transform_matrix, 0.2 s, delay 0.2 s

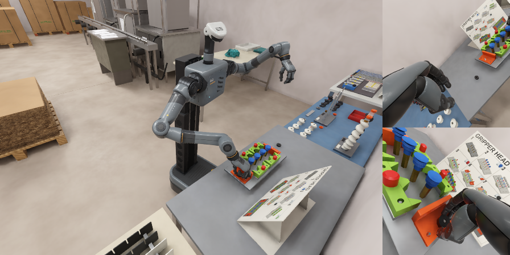R 512 -287 87, 0 1 -100, 97 25 1, 27, tips 17 21 124, 25 65 125, 6 65 124, -13 40 66. L 449 379 410, 0 0 -100, -91 42 0, 22, tips 17 -27 124, 25 -66 125, 6 -66 124, -13 -40 67. Base. Camera 680 -970 898, -49 63 -61, 78 63 2
right matrix: -0.245 0.969 0.004 0.512 0.969 0.245 0.006 -0.287 0.005 0.005 -1.000 0.087; gripper: 0.027; thumb: 0.017 0.021 0.124; index: 0.025 0.065 0.125; middle: 0.006 0.065 0.124; ring: -0.013 0.040 0.066
left matrix: -0.421 -0.907 0.004 0.449 -0.907 0.421 -0.002 0.379 0.000 -0.005 -1.000 0.410; gripper: 0.022; thumb: 0.017 -0.027 0.124; index: 0.025 -0.066 0.125; middle: 0.006 -0.066 0.124; ring: -0.013 -0.040 0.067
base: 0.000 0.000 0.000

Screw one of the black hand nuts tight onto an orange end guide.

right matrix: 0.089 0.996 0.005 0.511 0.996 -0.089 0.005 -0.288 0.005 0.005 -1.000 0.086; gripper: 0.008; thumb: 0.018 0.039 0.119; index: 0.024 0.054 0.122; middle: 0.006 0.056 0.121; ring: -0.013 0.040 0.064
left matrix: -0.421 -0.907 0.004 0.448 -0.907 0.421 -0.002 0.379 0.000 -0.005 -1.000 0.410
